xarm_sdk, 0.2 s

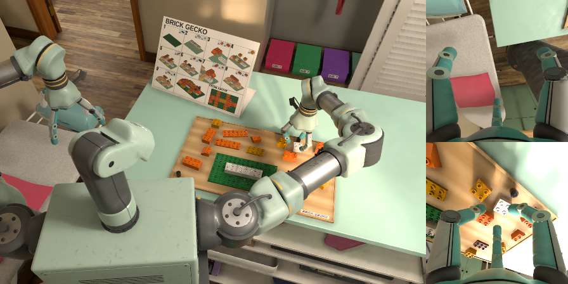R 484 -514 59, -1 1 -100, -24 -97 -1, 47, tips 0 -31 147, 27 16 146, -27 16 147. L 451 217 235, 0 0 -100, 0 -100 0, 142, tips 0 82 147, 71 -41 147, -71 -41 147. Base. Camera -279 -141 970, 65 -6 -76, -7 -100 2
right.set_servo_cartesian([484.1, -514.3, 59.2, -179.5, 0.6, -14.0])
right.set_gripper_position(279)
right.move_thumb(0.0, -31.2, 146.7)
right.move_index(26.9, 15.6, 146.4)
right.move_middle(-27.2, 16.0, 147.0)
left.set_servo_cartesian([450.7, 217.2, 234.8, -179.9, 0.1, 0.0])
left.set_gripper_position(850)
left.move_thumb(0.0, 82.0, 146.6)
left.move_index(71.1, -41.0, 146.5)
left.move_middle(-71.1, -41.0, 146.5)
base.move(0.0, 0.0, 0.0)

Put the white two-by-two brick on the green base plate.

right.set_servo_cartesian([490.4, -528.6, 58.8, -179.7, 0.2, -13.5])
right.set_gripper_position(281)
right.move_thumb(0.0, -31.2, 146.9)
right.move_index(27.0, 15.7, 146.3)
right.move_middle(-26.8, 15.4, 146.7)
left.set_servo_cartesian([450.7, 217.4, 234.8, -179.9, 0.2, 0.0])
base.move(0.1, 0.0, 0.0)
